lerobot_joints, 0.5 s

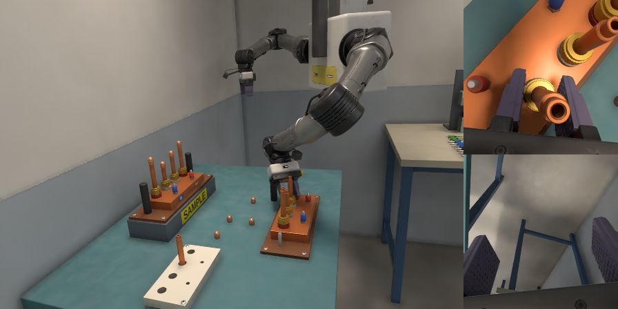R joints 5 102 -13 138 -87 76 -135, 308 -399 323, 0 0 -100, 0 -100 0, 94. L joints 65 46 -112 115 50 -104 -5, 352 315 77, -3 65 -76, 100 4 0, 31. Torso joints 500. Base. Camera 675 1197 519, -16 -94 -30, -98 19 -8
{"right_j1.pos": 4.9, "right_j2.pos": 102.3, "right_j3.pos": -12.5, "right_j4.pos": 137.6, "right_j5.pos": -87.2, "right_j6.pos": 76.0, "right_j7.pos": -134.6, "right_grip.pos": 100, "left_j1.pos": 65.1, "left_j2.pos": 45.5, "left_j3.pos": -112.2, "left_j4.pos": 115.1, "left_j5.pos": 49.9, "left_j6.pos": -104.2, "left_j7.pos": -5.2, "left_grip.pos": 33, "t1.pos": 500.2, "forward.pos": 0.0, "left.pos": 0.0, "turn_left.pos": 0.0}

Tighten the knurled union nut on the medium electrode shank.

{"right_j1.pos": 5.2, "right_j2.pos": 102.5, "right_j3.pos": -12.8, "right_j4.pos": 137.5, "right_j5.pos": -86.9, "right_j6.pos": 75.9, "right_j7.pos": -134.8, "right_grip.pos": 100, "left_j1.pos": 65.3, "left_j2.pos": 58.3, "left_j3.pos": -125.0, "left_j4.pos": 129.2, "left_j5.pos": 2.1, "left_j6.pos": -81.7, "left_j7.pos": -52.6, "left_grip.pos": 23, "t1.pos": 499.2, "forward.pos": 0.2, "left.pos": -0.1, "turn_left.pos": 0.0}
